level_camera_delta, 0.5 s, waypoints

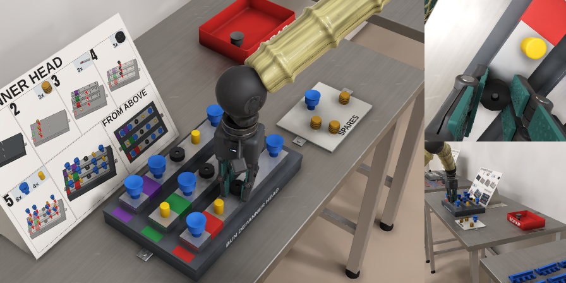R 48 938 838, 0 100 0, -95 0 32, 27. Base. Camera 1871, 0 70 71, 100 0 0

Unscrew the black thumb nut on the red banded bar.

R500500499501401500490 B500500500
